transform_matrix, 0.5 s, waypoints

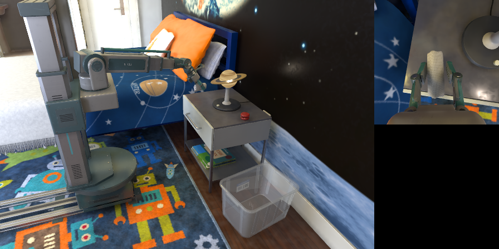R 743 200 597, 56 10 -82, 17 -99 0, 43. Base. Camera 79 -1419 1275, 28 82 -49, 94 -33 0
matrix: 0.808 0.171 0.565 0.743 0.141 -0.985 0.096 0.200 0.573 0.002 -0.820 0.597; gripper: 0.043
base: 0.000 0.000 0.000

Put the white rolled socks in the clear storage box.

matrix: 0.841 0.104 0.531 0.684 0.089 -0.995 0.053 0.024 0.534 0.002 -0.846 0.603; gripper: 0.039
